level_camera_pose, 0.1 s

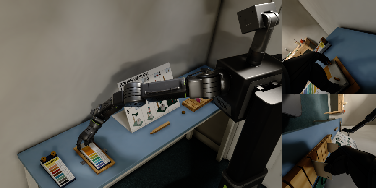R 573 1080 1616, -49 71 51, -73 0 -69, 0, tips 12 33 105, 19 44 105, 6 44 106, -9 36 47, -18 36 43. L -200 1118 1087, 0 100 0, 74 0 68, 65, tips 12 -3 104, 20 -80 105, 5 -80 105, -8 -34 54, -18 -33 49. Base. Camera 1157, 5 58 81, 100 -8 0
R643770654451571551427500431000t500500500i500500500m500500500r500500500l500500500 L450780522500600500574500568065t500500500i500500500m500500500r500500500l500500500 B500500500

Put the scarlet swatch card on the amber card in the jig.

Rt500510497i499497498m500494497 Lt501500501i500498500m500498500r500500499
